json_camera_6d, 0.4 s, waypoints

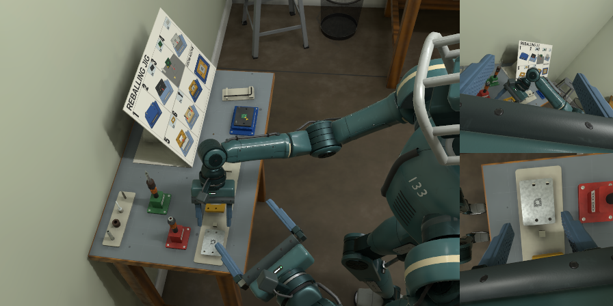R -42 184 1314, 1 87 49, -100 -1 4, 67. L 31 135 875, -53 -62 58, 76 -65 0, 110. Base. Camera 1240, -9 -57 -82
{"right": {"position": [-0.042, 0.184, 1.314], "rotation": [-0.036, 0.494, -0.869, -0.999, -0.005, 0.039], "gripper": 0.067}, "left": {"position": [0.031, 0.135, 0.875], "rotation": [-0.373, -0.441, -0.816, 0.763, -0.647, 0.001], "gripper": 0.110}, "base": [0.000, 0.000, 0.000]}

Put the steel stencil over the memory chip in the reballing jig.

{"right": {"position": [-0.050, 0.220, 1.301], "rotation": [-0.174, 0.452, -0.875, -0.985, -0.081, 0.154], "gripper": 0.067}, "left": {"position": [0.031, 0.135, 0.875], "rotation": [-0.373, -0.441, -0.816, 0.763, -0.646, 0.001], "gripper": 0.110}, "base": [0.000, 0.000, 0.000]}
